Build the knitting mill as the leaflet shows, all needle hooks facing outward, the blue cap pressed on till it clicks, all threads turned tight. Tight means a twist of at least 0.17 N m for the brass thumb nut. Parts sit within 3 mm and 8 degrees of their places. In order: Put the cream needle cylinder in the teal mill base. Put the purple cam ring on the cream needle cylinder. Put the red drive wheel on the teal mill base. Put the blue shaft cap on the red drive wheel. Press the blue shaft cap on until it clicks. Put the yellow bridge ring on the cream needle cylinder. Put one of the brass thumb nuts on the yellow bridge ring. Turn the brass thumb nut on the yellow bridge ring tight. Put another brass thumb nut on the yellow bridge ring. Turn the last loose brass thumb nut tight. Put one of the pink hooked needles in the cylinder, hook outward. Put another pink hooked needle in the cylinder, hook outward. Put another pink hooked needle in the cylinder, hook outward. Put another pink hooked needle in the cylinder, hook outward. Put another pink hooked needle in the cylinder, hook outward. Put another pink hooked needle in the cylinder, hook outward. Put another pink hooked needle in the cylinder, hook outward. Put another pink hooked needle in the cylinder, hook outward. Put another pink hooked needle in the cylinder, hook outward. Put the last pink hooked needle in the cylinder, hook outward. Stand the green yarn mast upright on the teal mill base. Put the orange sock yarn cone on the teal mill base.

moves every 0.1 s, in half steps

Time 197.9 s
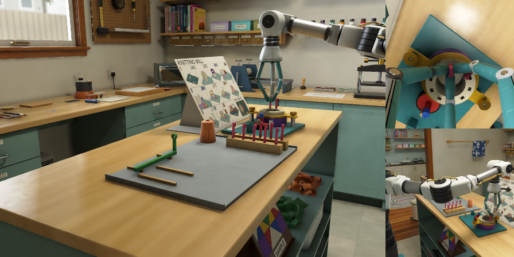C513 R578552597503600503585499448003t500494699i508505699m493505699e655497554

hold
hold
hold
Rt500504499i494496498m507496498
Rt500501499i498499499m502499499
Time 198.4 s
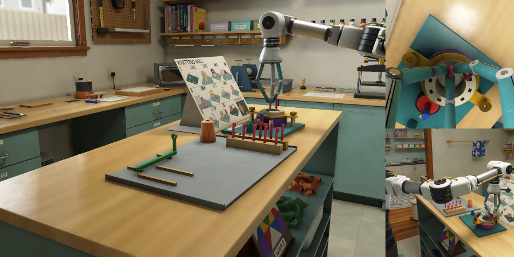C513 R578552597503600503585499448003t500493699i508505699m493505699e655497554

Rt500499500i501500500m499500500
Rt500499500i501501500m499501500
Rt500498500i502501500m498501500
Rt500498500i502501500m498501500
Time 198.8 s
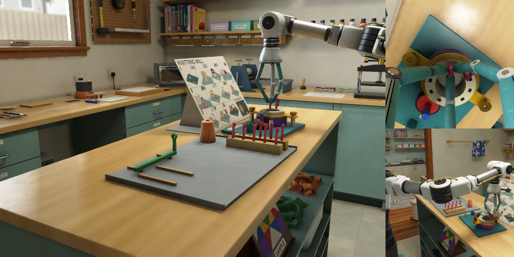C513 R578552597503600503585499448007t500492699i509506699m492506700e655497554

Rt500494500i504502500m496502500
Rt500494500
Ri502500500m497501500
hold
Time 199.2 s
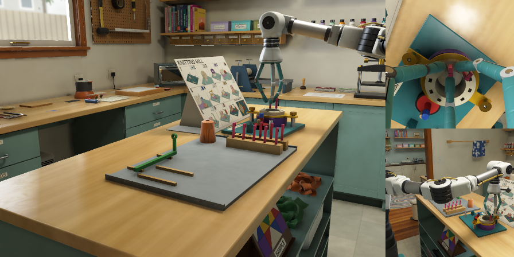C513 R578552597503600503585499448017t500485699i513508699m488508700e655497554

R500494496
R500476491
R497458480500502500500
R486454441499506502500
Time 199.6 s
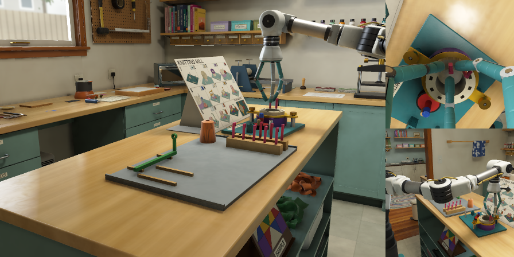C513 R578550596503600503585500448018t500485699i513507699m487508700e655497554

R474462398499512502500e504490500
R464478362499518502500
R460486346499524502500
R458494338497526501500
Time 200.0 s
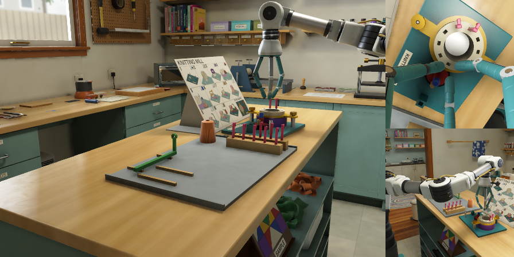C513 R573545578502600504580501441018t500485699i513507699m487508700e655495554

R458496338496528503500
R458498338496528503500
R458498338496530503500
R460498339495530502500
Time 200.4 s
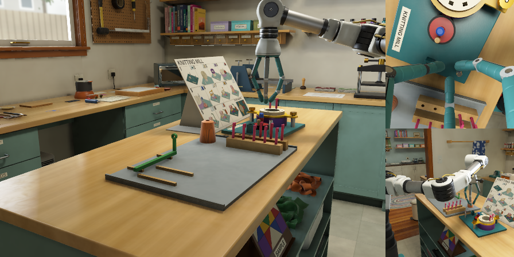C513 R565545552501600502570501429018t500485699i513507699m487508700e651496554

R457500340495528502500e444498496
R459510345496524500500e434496493
R462522356497520501500
R473536391497516501500
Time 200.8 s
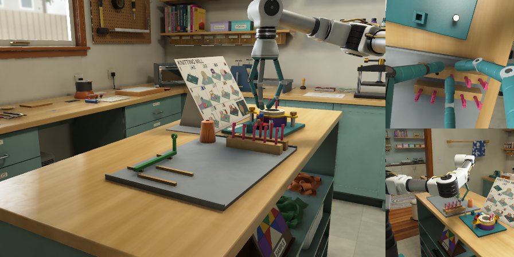C513 R558547526500600501559500419018t500485699i513507699m487508700e639495553

R483540433
R496532469
hold
hold
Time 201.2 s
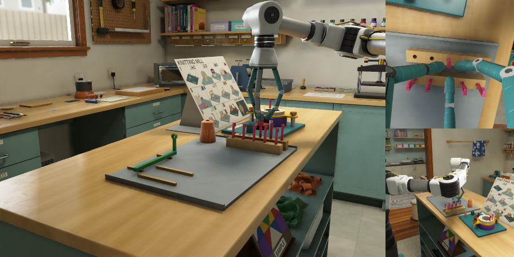C513 R556552518500600500556500417018t500485699i513507699m487508700e636497553

hold
hold
R501510498
R500524500
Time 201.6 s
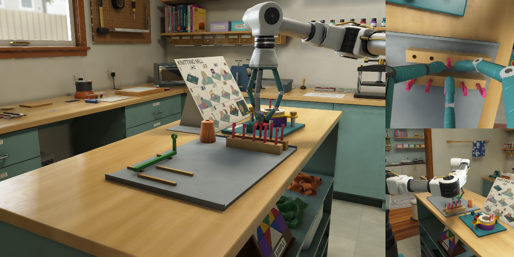C513 R556553518500600500556500417018t500485699i513507699m487508700e636497553

R500534500
R500534500
R501522498
hold
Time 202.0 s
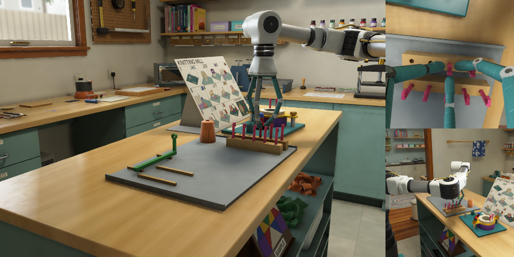C513 R556559518500600500556500417018t500485699i513507699m487508700e637499553

hold
Rt500502500i498499500m502499500
Rt500505500i496498500m504497500
Rm504497500
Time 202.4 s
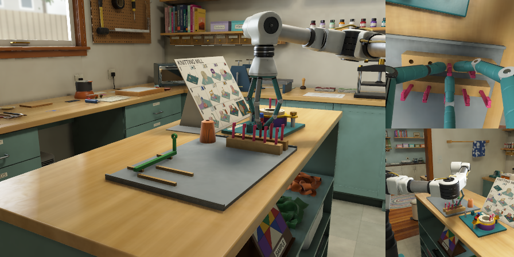C513 R556559518500600500556500417011t500488699i511506699m490506700e637500553

Rt500505500i496498500m504497500
Rt500505500i496498500m505498500
Ri496498500m505498500
Rt500501499i499499499m502499499
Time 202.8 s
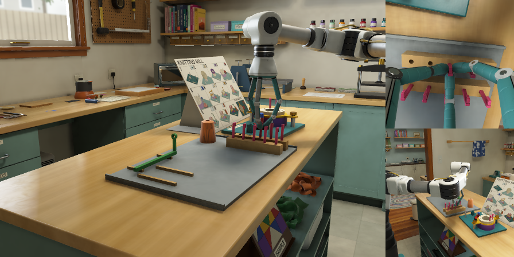C513 R556559518500600500556500417005t500492700i509505700m493504700e637500553

Rt500505498i493496497m507496497
Rt500507497i491495496m509495495
hold
Rt500506498
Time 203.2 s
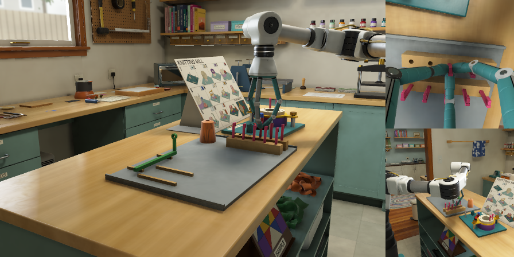C513 R556559518500600500556500417003t500492699i508505699m493504699e637500553

Rm508495497
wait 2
R501478498
R501456498500502500500
R503420506500506500500
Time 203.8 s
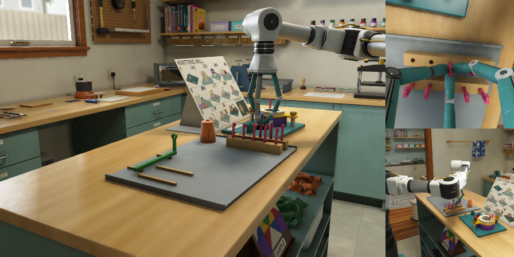C513 R556555519500600500555500417003t500492699i508505699m493504699e637499553

R510398521501514498500
R525396556501522498500
R541414589501532498500e549472505
R555444619499540497500
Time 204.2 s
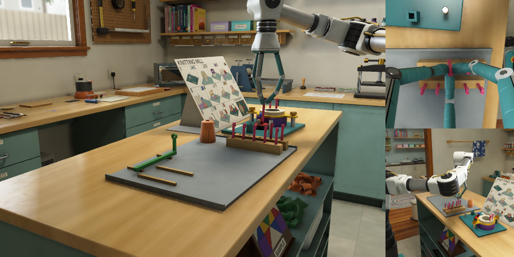C513 R560540528501600500544499410003t500492699i508505699m493504699e639494553

R561468633500546496500
R563486639500550496500
R562494641501552494500
R564496641503552495500
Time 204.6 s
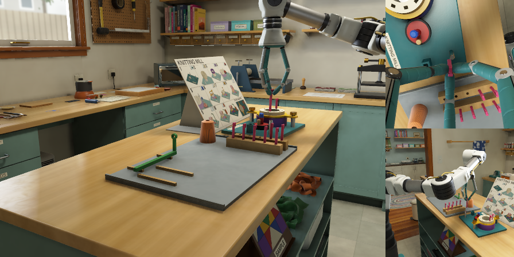C513 R569538548503600498521498402003t500492699i508505699m493504699e651494554

R564498641503552495500
R562498641503548495500
R561498638503546495500
R560500635504540497500
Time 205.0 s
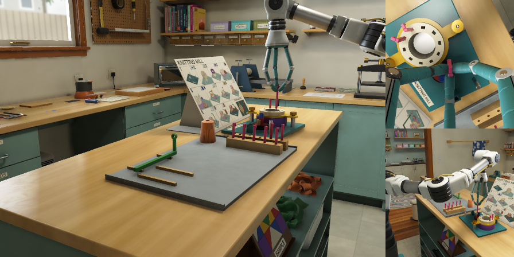C513 R579538572505600497493498400003t500492699i508505699m493504699e658495554

R557502624504532497500e513494500
R543514590504522497500
R527522552
R512520520
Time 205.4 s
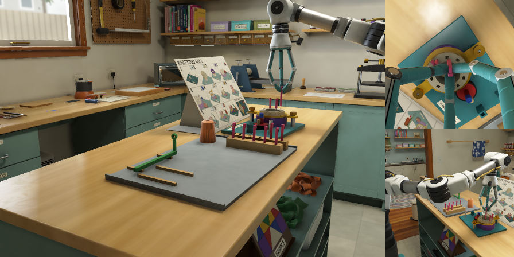C513 R587541590506600497477499403003t500492699i508505699m493504699e660494554

R504512505
R501502498502500501500
hold
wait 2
R502498496500500504500
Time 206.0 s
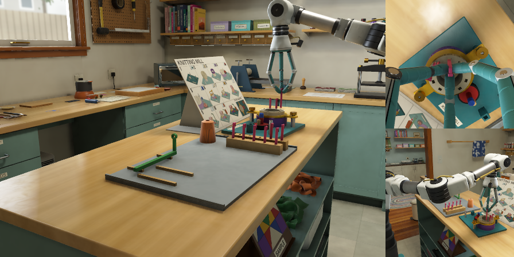C513 R588542590506600498477500403003t500492699i508505699m493504699e661495554

R505502496498500508500
R505504496
R504506497
R501506498
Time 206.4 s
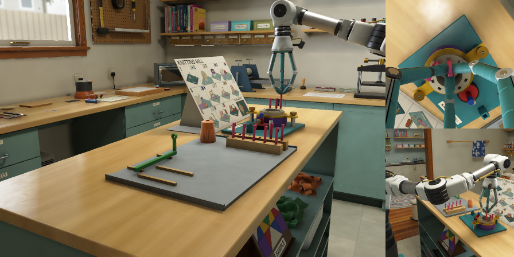C513 R588543590503600497477498403003t500492699i508505699m493504699e663496554

R501506498
R502508496
R502510496m507494497
R502512496
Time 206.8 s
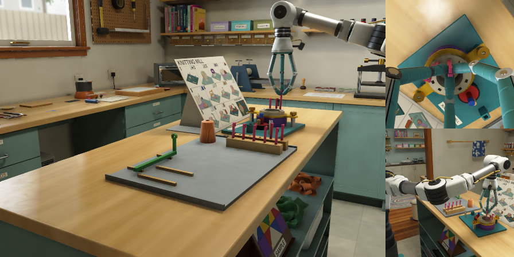C513 R588544590503600497477498403003t500492699i508504699m493504699e663496554

R501496498
hold
hold
hold
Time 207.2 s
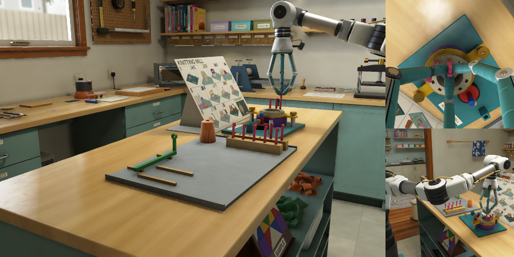C513 R588544590503600497477498403003t500492699i508504699m493503699e663496554

hold
hold
R502492496
R502488496
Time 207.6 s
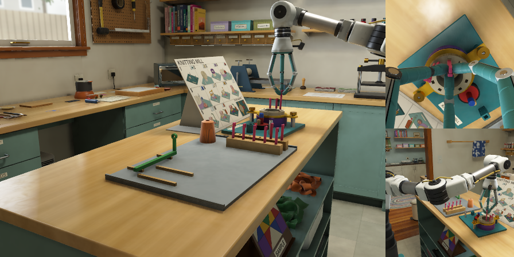C513 R588544590503600497477498403003t500492699i507505699m493503699e663496554

R500486496
R500490496
hold
Ri493494497m508496497
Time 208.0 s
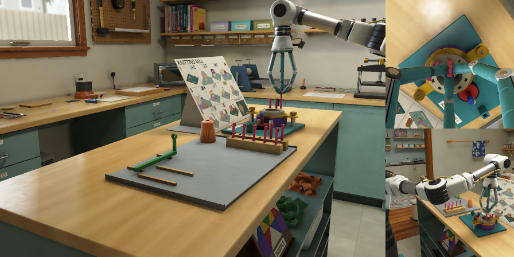C513 R588542590503600497477498403003t500492699i507505699m493503699e663496554

hold
hold
R502496496502496501500
R503498495504490502500
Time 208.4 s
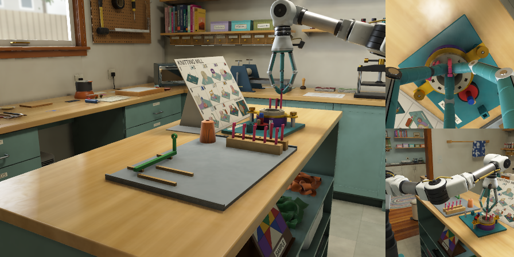C513 R588542590503600498478498402003t500492699i508504699m493504699e663496554

R503500495504488502500
R503502495
R503504495
R502506496
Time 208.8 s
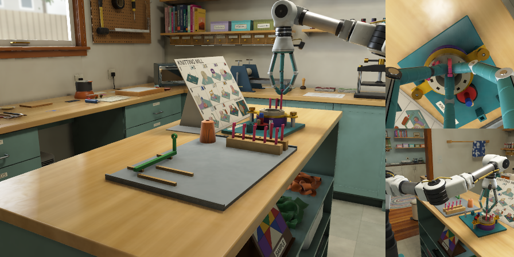C513 R588543590502600499483499402003t500492699i508504699m493504699e664496554

R502508496
R502508496
R500510496
R499510497
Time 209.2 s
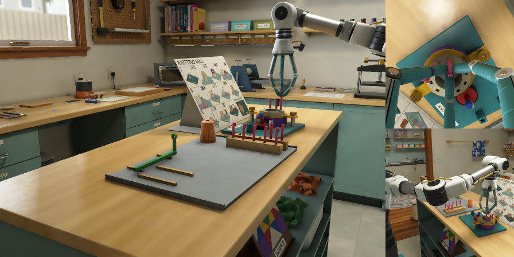C513 R588545590502600499483499402003t500492699i508504699m493504699e665496554

R501510498
R502510496
R502512496
R502512496
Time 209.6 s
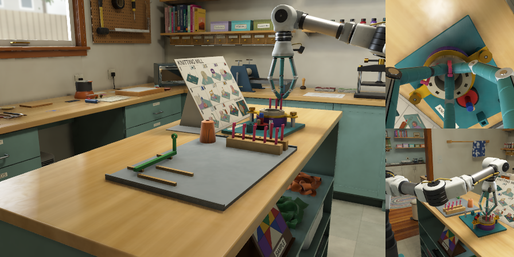C513 R588547590502600499483499402003t500492699i508504699m493504699e665497554

R502512496
R502510496
R502510496
R500510496
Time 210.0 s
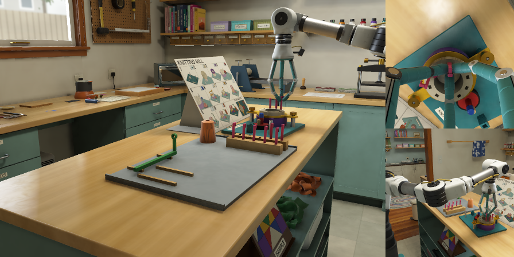C513 R588550590502600499483499402003t500492699i508504699m493504699e666498554

R500512496
R500512496500502500500
R502510496
hold
